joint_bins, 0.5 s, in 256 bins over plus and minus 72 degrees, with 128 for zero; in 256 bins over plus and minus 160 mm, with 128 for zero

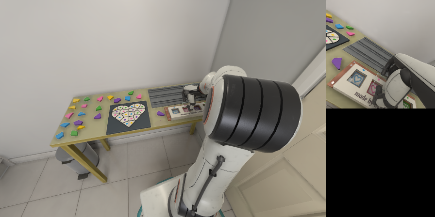R joints 38 1 119 31 40 -69, 537 -230 46, 3 8 -100, 99 -12 2, 24, tips 24 35 154, 24 98 156, 9 62 97, -14 58 87, -31 57 79. Torso joints 332. Base. Camera 18 127 603, 68 -25 -69, -34 -94 0

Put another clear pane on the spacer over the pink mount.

129 124 135 130 125 128 38 128 128 128 128 128 128 128 128 128 128 128 128 128 128 128 128 128 128 128
